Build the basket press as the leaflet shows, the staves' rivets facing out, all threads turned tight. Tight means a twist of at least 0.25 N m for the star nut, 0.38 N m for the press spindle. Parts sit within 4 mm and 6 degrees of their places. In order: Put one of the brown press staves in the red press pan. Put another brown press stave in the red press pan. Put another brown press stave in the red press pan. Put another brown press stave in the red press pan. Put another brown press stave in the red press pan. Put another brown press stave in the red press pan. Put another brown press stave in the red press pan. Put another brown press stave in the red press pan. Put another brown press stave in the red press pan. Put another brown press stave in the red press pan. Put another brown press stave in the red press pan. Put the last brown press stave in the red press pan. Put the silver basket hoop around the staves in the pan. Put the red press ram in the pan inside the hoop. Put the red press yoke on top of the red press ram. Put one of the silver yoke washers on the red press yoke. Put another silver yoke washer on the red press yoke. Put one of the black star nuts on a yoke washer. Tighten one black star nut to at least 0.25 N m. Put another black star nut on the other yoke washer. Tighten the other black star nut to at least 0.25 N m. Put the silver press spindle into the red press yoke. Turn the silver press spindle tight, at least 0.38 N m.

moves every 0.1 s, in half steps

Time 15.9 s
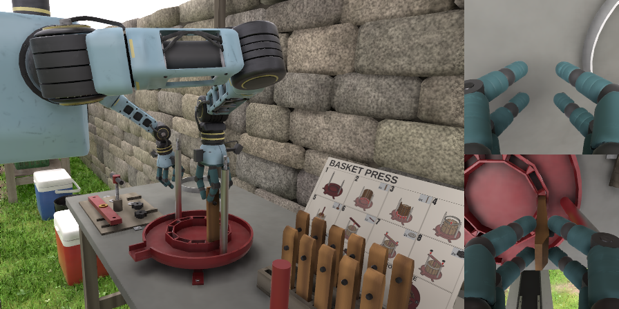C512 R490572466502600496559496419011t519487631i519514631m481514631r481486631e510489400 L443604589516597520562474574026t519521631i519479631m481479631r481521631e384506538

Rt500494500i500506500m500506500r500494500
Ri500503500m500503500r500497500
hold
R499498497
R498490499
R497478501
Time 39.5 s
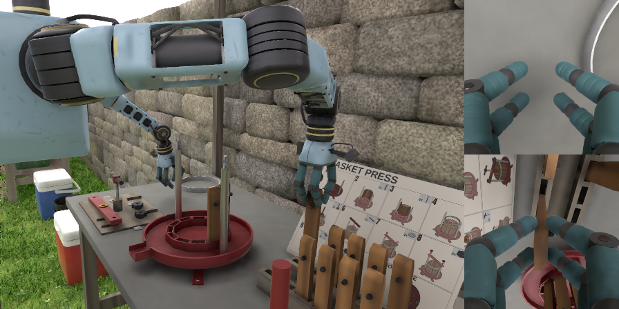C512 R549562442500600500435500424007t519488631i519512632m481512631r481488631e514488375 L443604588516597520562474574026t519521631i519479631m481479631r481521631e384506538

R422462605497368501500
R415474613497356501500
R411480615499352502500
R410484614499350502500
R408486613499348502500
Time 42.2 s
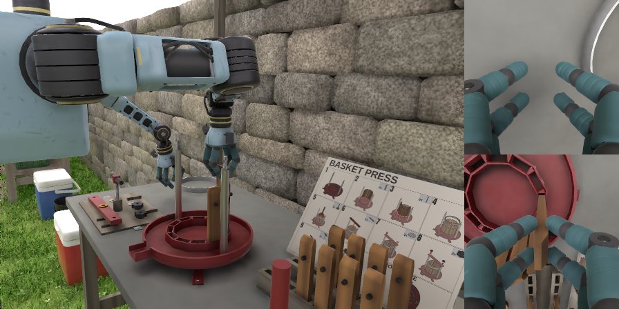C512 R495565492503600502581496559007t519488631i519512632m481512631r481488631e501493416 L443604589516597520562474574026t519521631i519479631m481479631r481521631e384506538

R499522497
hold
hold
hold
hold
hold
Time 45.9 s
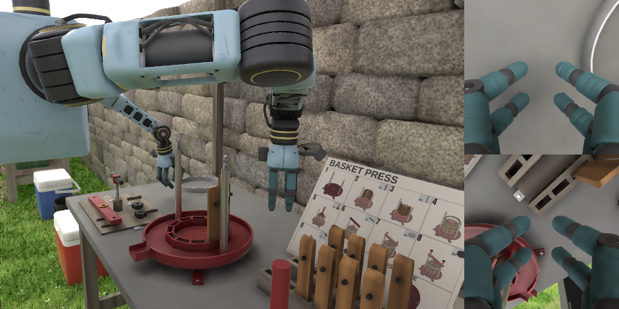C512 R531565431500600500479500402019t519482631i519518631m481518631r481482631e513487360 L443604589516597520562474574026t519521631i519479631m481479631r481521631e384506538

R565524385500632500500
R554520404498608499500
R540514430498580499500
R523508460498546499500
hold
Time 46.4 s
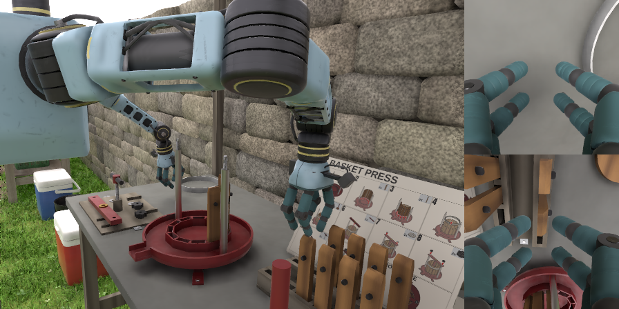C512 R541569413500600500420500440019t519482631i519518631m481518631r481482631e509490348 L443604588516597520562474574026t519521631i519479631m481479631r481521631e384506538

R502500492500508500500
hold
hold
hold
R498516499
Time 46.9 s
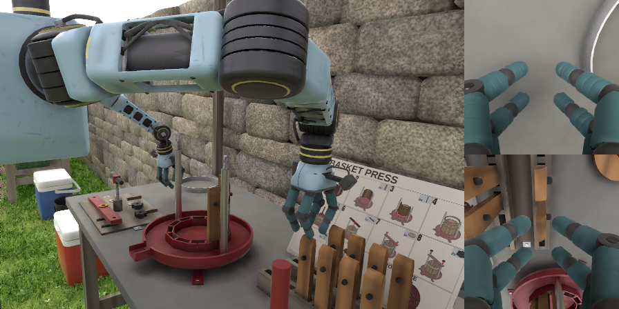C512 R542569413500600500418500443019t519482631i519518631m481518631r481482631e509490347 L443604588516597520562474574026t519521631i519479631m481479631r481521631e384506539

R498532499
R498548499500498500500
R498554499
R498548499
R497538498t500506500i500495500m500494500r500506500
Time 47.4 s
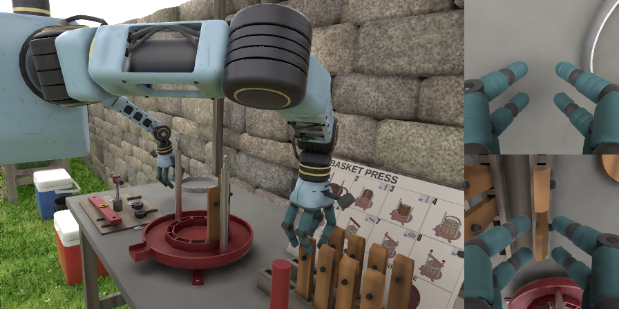C512 R542578413499600500419500442019t519483631i519518631m481518631r481482631e510492349 L443604589516597520562474574026t519521631i519479631m481479631r481521631e384506538

R497522498501500498500
Rt500506500i500495500m500494500r500506500
Rt500506500i500495500m500494500r500506500
Rt500501500i500499500m500494500r500506500
Rt500503498i500496498m500495498r500505498
Rt500504498i500494497m500494497r500505497
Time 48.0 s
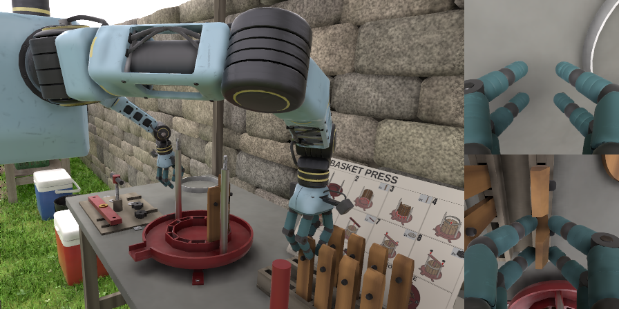C512 R541580413500600500419500442008t519489631i519513631m481512632r481488632e510493350 L443604589516597520562474574026t519521631i519479631m481479631r481521631e384506538

hold
R498496499
R498480499r500506498e501488505
R498458499
R498426499
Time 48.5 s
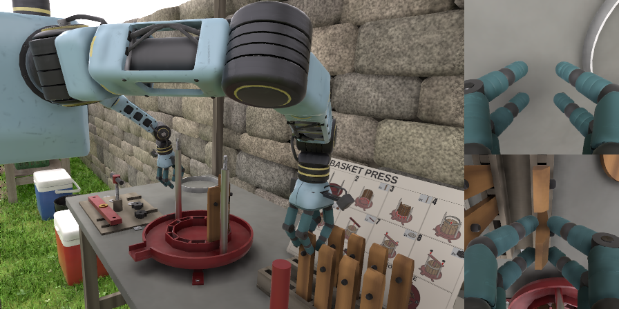C512 R542576413500600500419500442007t519489631i519513631m481512631r481488631e510492349 L443604589516597520562474574026t519521631i519479631m481479631r481521631e384506538

R496400502500494500500
R481388526500470500500
R464386555499440502500
R445392588499408502500
R433398609497384501500e518456577
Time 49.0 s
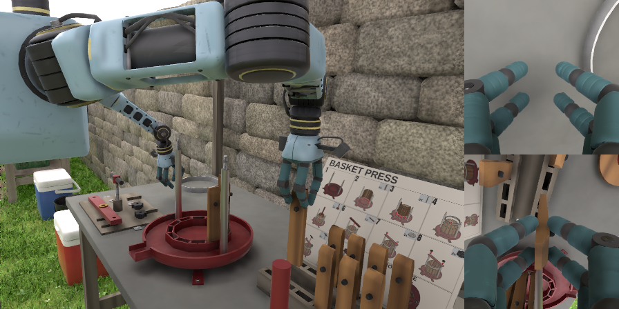C512 R536555422500600500444500417007t519490631i519513631m481512631r481488631e510486350 L443604588516597520562474574026t519521631i519479631m481479631r481521631e384506538

R422404621497370501500e517452595
R416406623497366501500e512452604
R409408623499364502500e506458607
R406410621499362502500e498462612
R401414621499360502500e491466617
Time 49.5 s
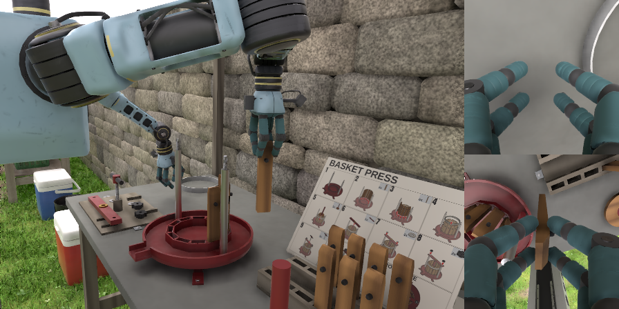C512 R519536448501600498535498406007t519490631i519513631m481512631r481488631e512476370 L443604589516597520562474574026t519521631i519479631m481479631r481521631e384506538

R398420619499360502500e483470619
R395434620499360502500e475478624
R393452619500358500500e468488625
R392476618500358500500e460500627
R392502618502358501500e454514626
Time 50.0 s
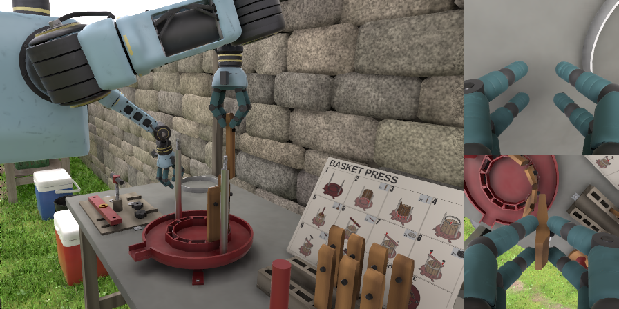C512 R498525473503600498598497479007t519490631i519513631m481512631r481488631e507472396 L443604589516597520562474574026t519521631i519479631m481479631r481521631e384506538

R398532615502360501500e450530621
R406558608502362501500e447544613
R429584593503370499500e453556595
R454606577503382499500e460566574
R484628556503396499500e473574551
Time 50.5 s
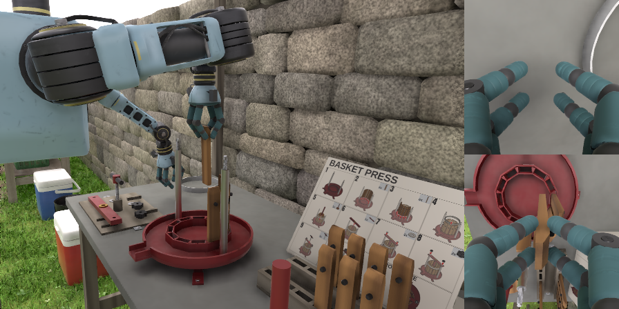C512 R483539494503600500576498565007t519490631i519513631m481512631r481488631e498480417 L443604589516597520562474574026t519521631i519479631m481479631r481521631e384506538

R508640539503408499500
R519626523503430499500
R519598511503450499500
R514562503504472498500
R508536498503486499500
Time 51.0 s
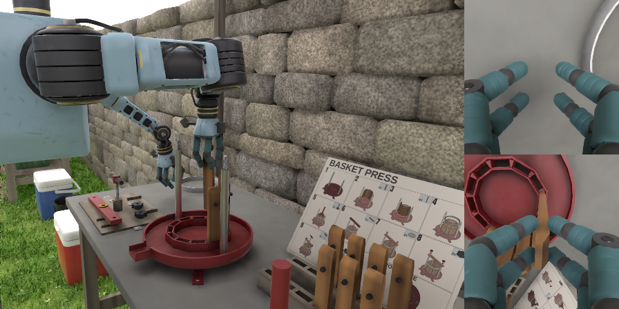C512 R485560499503600502543497590007t519490631i519513631m481512631r481488631e495492423 L443604589516597520562474574026t519521631i519479631m481479631r481521631e384506539

hold
hold
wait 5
R500498496
hold
hold
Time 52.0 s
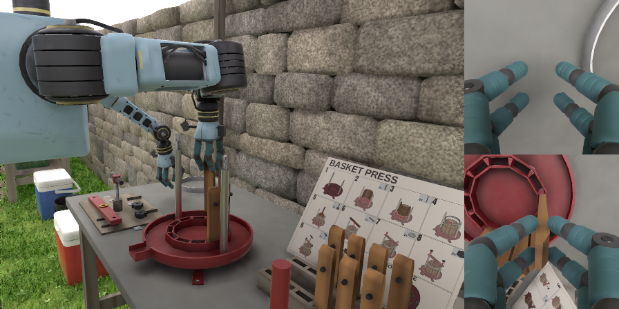C512 R486562499502600502542497591007t519490631i519513631m481512631r481488631e495493422 L443604589516597520562474574026t519521631i519479631m481479631r481521631e384506539

R507502492501494498500
R513506489500490500500
R513514489
R507524492500494500500
R503530495
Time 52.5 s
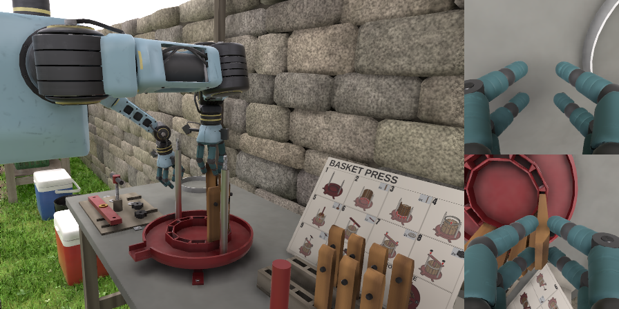C512 R487565498502600502538497593007t519490631i519513631m481512631r481488631e496494421 L443604589516597520562474574026t519521631i519479631m481479631r481521631e384506539

R500530496
R499520497
hold
Ri500496499
hold
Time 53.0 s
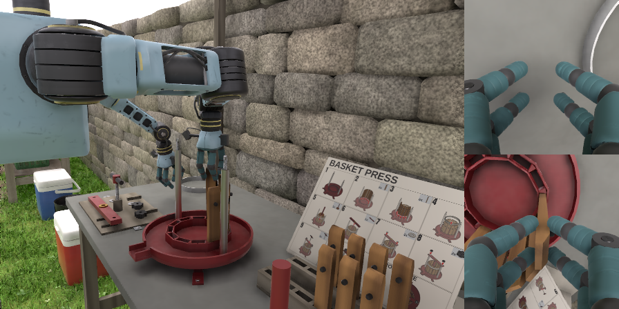C512 R487568498503600502537497593007t519490631i519513631m481512631r481488631e496497422 L443604589516597520562474574026t519521631i519479631m481479631r481521631e384506539

R500500496
hold
R499506497
R499516497i500494498r500506497
R499522497
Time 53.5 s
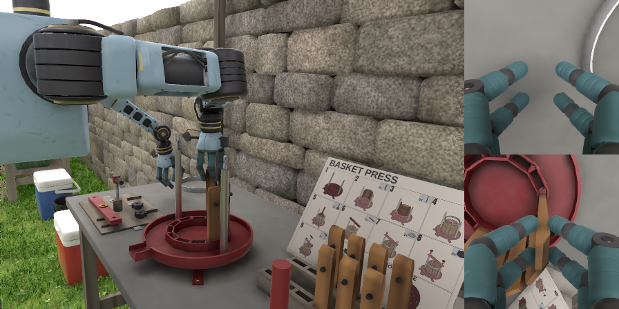C512 R487570498503600503537497593007t519490631i519513631m481512631r481488631e496497422 L443604589516597520562474574026t519521631i519479631m481479631r481521631e384506539

R501522498
R501516498t500501499i500497499m500497499r500503499
Rt499500500i500501500m500500501r500500501
Rt500498500i500502500m500502500r500498500
Rt500496500i500504500m500504500r500496500
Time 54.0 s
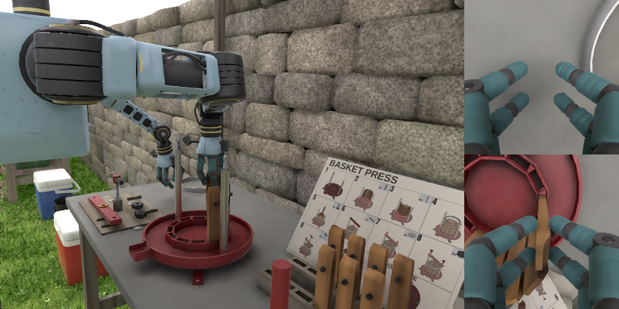C512 R488572498503600502537497593010t519488631i519515631m481513632r481487631e495499422 L443604589516597520562474574026t519521631i519479631m481479631r481521631e384506539

Rt500492500i500506500m500506499r500494500
Rt500494500i500504500
Ri500501500m500503500r500498500
Rm500501500
R499492495
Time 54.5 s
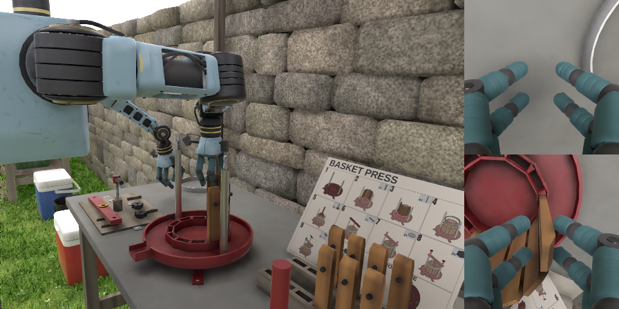C512 R488573498503600502537497593021t519482631i519519631m481518631r481482631e495499422 L443604589516597520562474574026t519521631i519479631m481479631r481521631e384506539

R498484492
R498458492
R498426492500502500500
R513412482499520502500
R533426461499552502500
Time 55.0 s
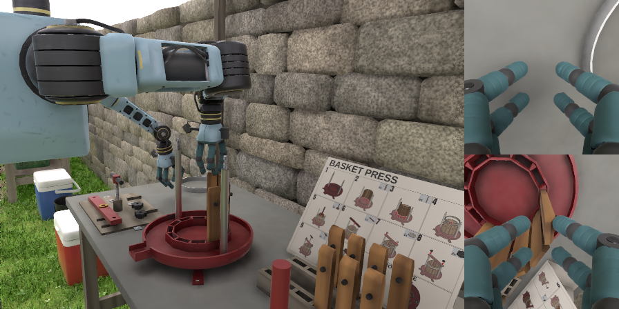C512 R488561496503600502542497590020t519482631i519518631m481518631r481482631e497494420 L443604589516597520562474574026t519521631i519479631m481479631r481521631e384506539

R560456440499586502500
R580482421499614502500
R591500409499632502500
R597506403499640502500
R598510401499644502500e541490415
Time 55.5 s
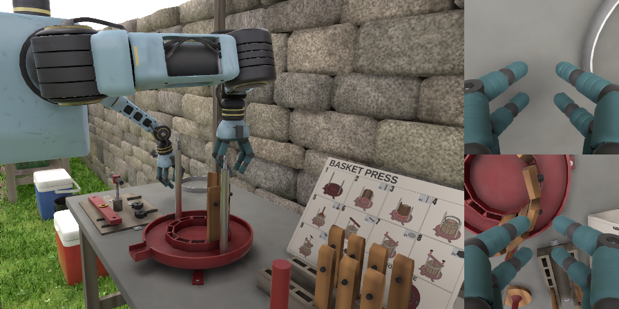C512 R505559480502600500596498529020t519482631i519518631m481518631r481482631e507490406 L443604589516597520562474574026t519521631i519479631m481479631r481521631e384506539

R598510401499644502500
R598510401500644500500
R598512401500644500500
R598514401500646500500
R599516402500646500500
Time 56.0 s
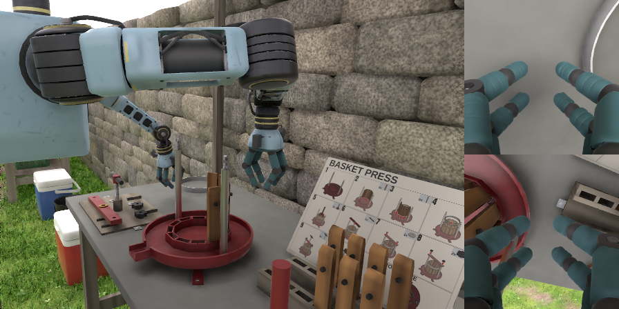C512 R525561460501600499575499434020t519482631i519518631m481518631r481482631e513489388 L443604589516597520562474574026t519521631i519479631m481479631r481521631e384506538

R598516401500644500500
R598518401500644500500e507506435
R598518401500644500500e503502442
R599520402501644498500 Le507498499
R597520403501644498500
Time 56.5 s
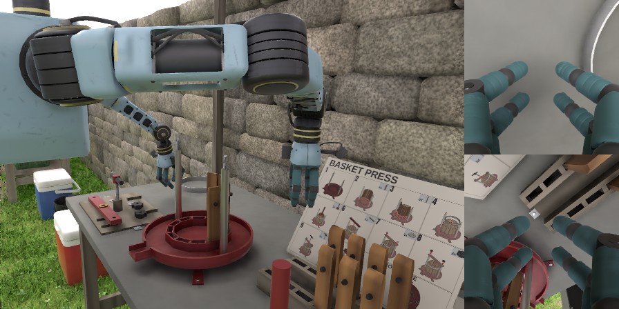C512 R545565440499600500482500402020t519482631i519518631m481518631r481482631e515490374 L443604589516597520562474574026t519521631i519479631m481479631r481521631e384506539

R596520405501642498500
R583518414498626499500
R566516432498598499500
R542510455498564499500
R521504475499534497500
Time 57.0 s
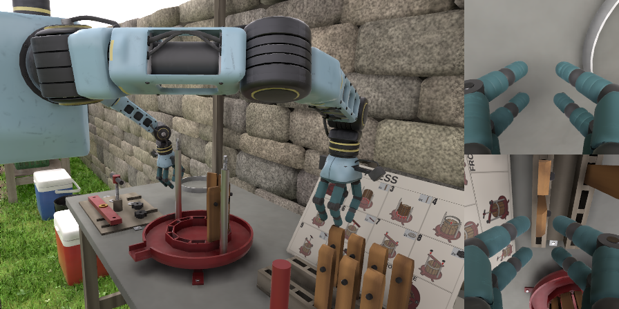C512 R560569426499600500421499439020t519482631i519518631m481518631r481482631e514492368 L443604588516597520562474574026t519521631i519479631m481479631r481521631e385506539

hold
hold
hold
R498500499500500500500
hold
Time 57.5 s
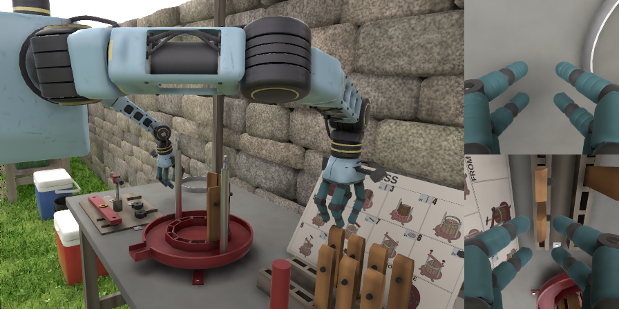C512 R560569425500600500418500442020t519482631i519518631m481518631r481482631e514492367 L443604589516597520562474574026t519521631i519479631m481479631r481521631e385506539

hold
R498498499
hold
hold
R497498501
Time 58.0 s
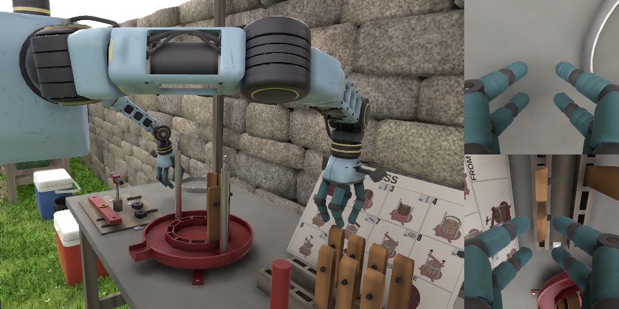C512 R560569426500600500418500442020t519482631i519518631m481518631r481482631e514492367 L443604589516597520562474574026t519521631i519479631m481479631r481521631e385506539

hold
hold
hold
hold
R498514496
R498532496
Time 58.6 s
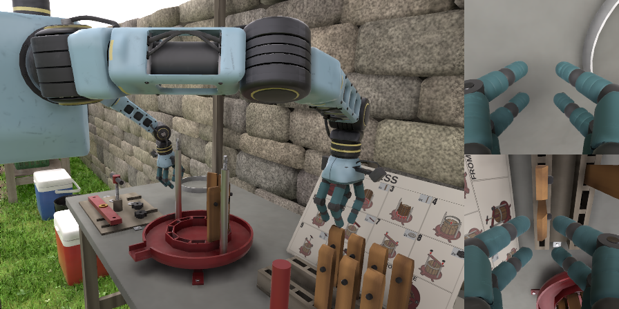C512 R560569426500600500418500442020t519482631i519518631m481518631r481482631e514492368 L443604589516597520562474574026t519521631i519479631m481479631r481521631e385506539

R498548496
R499556497
R499548497
R498536499t500505500i500495500m500494500r500506500
R497522498
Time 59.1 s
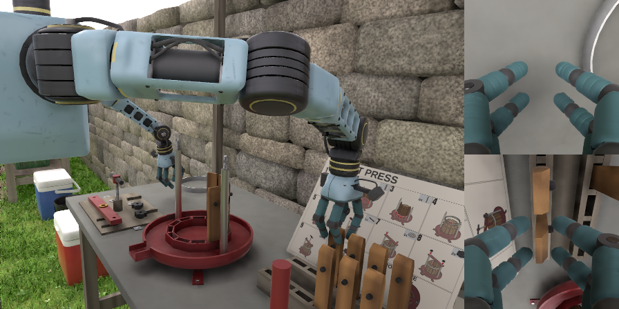C512 R560579426500600500418499442018t519483631i519518631m481517631r481483631e515497370 L443604589516597520562474574026t519521631i519479631m481479631r481521631e385506539

Rt500505500i500495500m500494500r500506500
Rt500505500i500495500m500494500r500506500
Rt500505500i500495500m500494500r500506500
Rt500501499i500498499m500497499r500503499
Rt500503498i500494497m500493496r500507496
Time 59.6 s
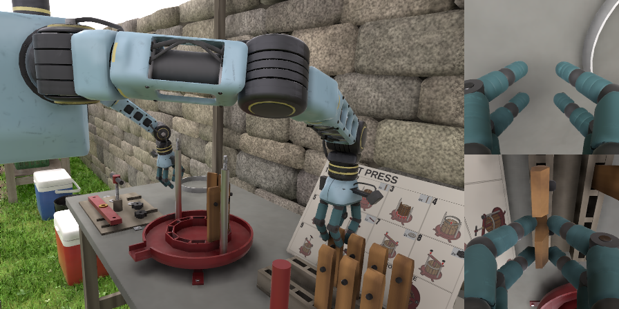C512 R560580426500600500418500442009t519488631i519513632m481512632r481488632e515497370 L443604589516597520562474574026t519521631i519479631m481479631r481521631e385506539

hold
Ri500495498m500494497r500506497
hold
R498494499
R498480499
R498458499
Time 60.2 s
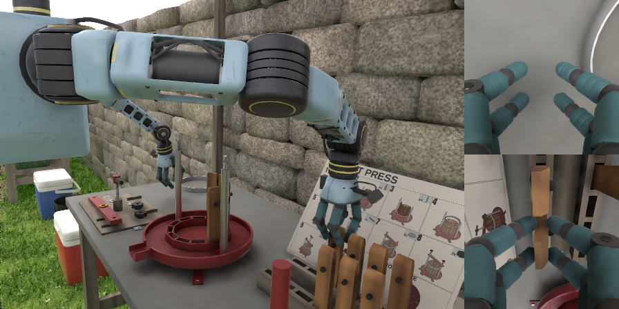C512 R560579426500600500418500442008t519488631i519512631m481512631r481489631e515497370 L443604589516597520562474574026t519521631i519479631m481479631r481521631e385506539

R498424499
R492396502500494500500
R468386521500466500500
R440390544500432500500
R411398567499396502500e497454514
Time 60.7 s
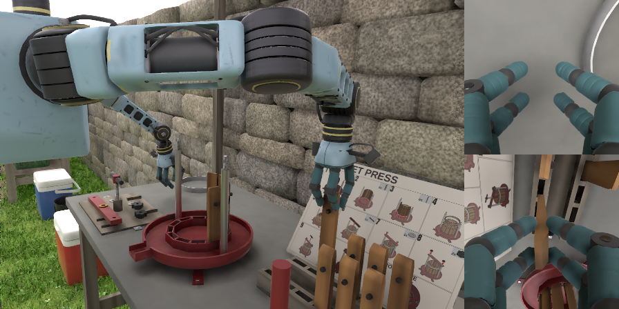C512 R555559430501600500433501426008t519488631i519512631m481512631r481489631e514489366 L443604588516597520562474574026t519521631i519479631m481479631r481521631e385506539

R391404583499372502500e498456529
R380406590499358502500e497456542
R373408593499352502500
R370408591499350502500
R369408589497350501500
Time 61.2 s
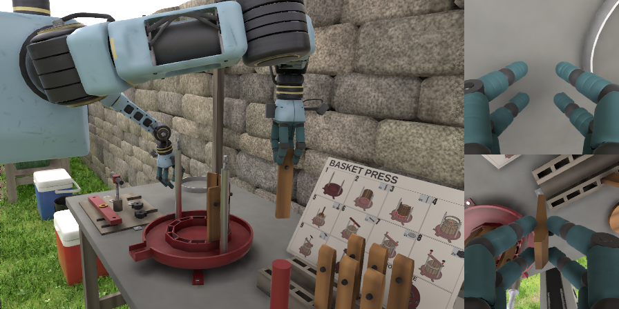C512 R531540449501600499525499403008t519488631i519512631m481512631r481489631e513481373 L443604589516597520562474574026t519521631i519479631m481479631r481521631e385506539

R365412587497350501500
R365416587497350501500
R365428587499350502500e476470590
R364442589499350502500
R363460590499352502500
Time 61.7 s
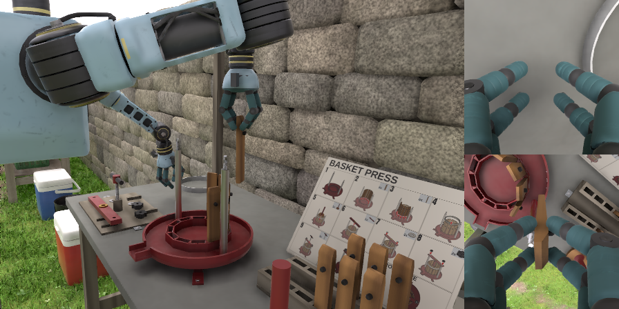C512 R504525468502600499597497475008t519488631i519512631m481512631r481489631e510474390 L443604589516597520562474574026t519521631i519479631m481479631r481521631e385506539

R362476592500352500500
R366492594500352500500
R371504592500354500500
R387524585502360501500
R408550577502370501500
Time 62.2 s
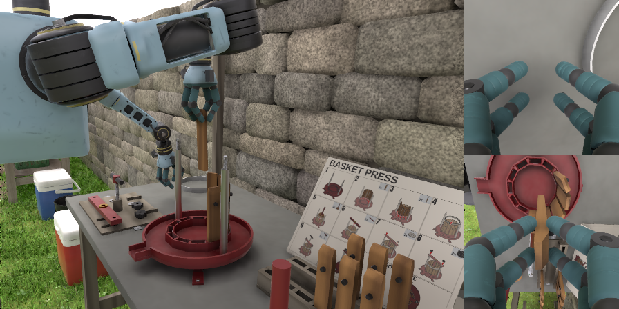C512 R479525487503600500572497569008t519488631i519512631m481512631r481489631e501475411 L443604589516597520562474574026t519521631i519479631m481479631r481521631e385506539

R441586563502382501500e463548564
R470618552503394499500
R495644541503404499500
R509654533502414501500
R514634524502430501500
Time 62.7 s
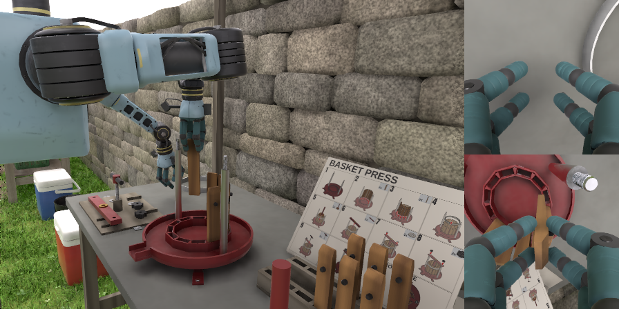C512 R474550497501600502509498600008t519488631i519512631m481512631r481489631e495487422 L443604589516597520562474574026t519521631i519479631m481479631r481521631e385506539

R512604516503448499500
R507566508503470499500
R503538502503486499500
hold
hold
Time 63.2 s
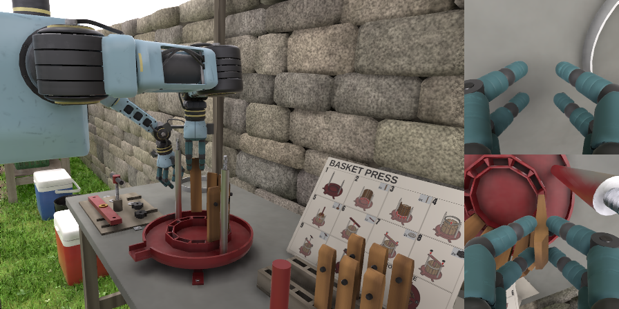C512 R476562499501600503491497600008t519488631i519512631m481512631r481489631e494495424 L443604589516597520562474574026t519521631i519479631m481479631r481521631e385506539

hold
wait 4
R501498494
hold
hold
hold
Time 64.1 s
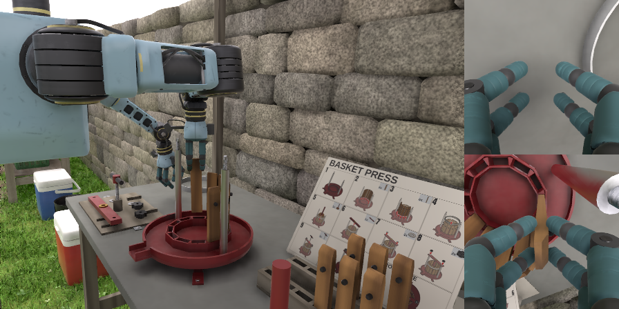C512 R476562499501600504491497600008t519488631i519512631m481512631r481489631e494495423 L443604589516597520562474574026t519521631i519479631m481479631r481521631e385506539

hold
R506504497502502501500
R513508498
R513516498
R506522497
R500528496
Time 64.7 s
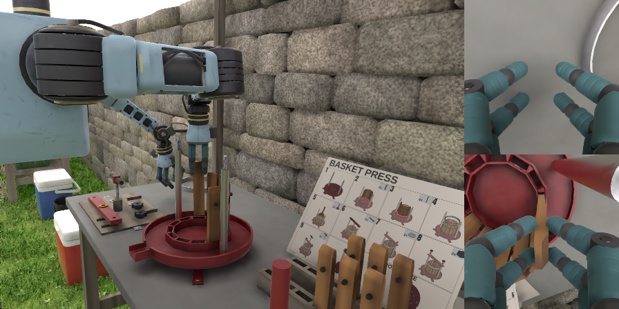C512 R478565499501600504492496600008t519488631i519512631m481512631r481489631e495496423 L443604589516597520562474574026t519521631i519479631m481479631r481521631e385506539

R498528496
R499520497
hold
hold
R499500497
hold
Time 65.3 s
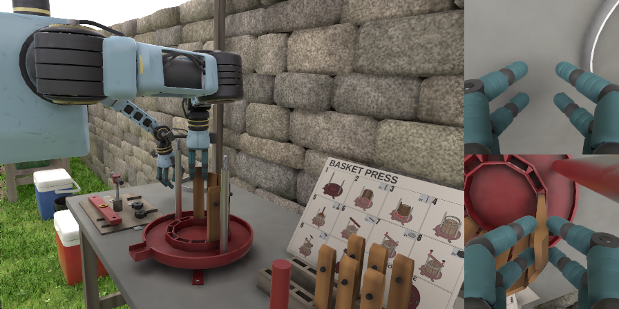C512 R478568499501600504492496600008t519488631i519512631m481512631r481489631e494498423 L443604589516597520562474574026t519521631i519479631m481479631r481521631e385506539

hold
R499510497
R499522497
R499526497
R499520497i500496499m500496499r500504499
R499510497t500501500i500499500m500499500r500501500
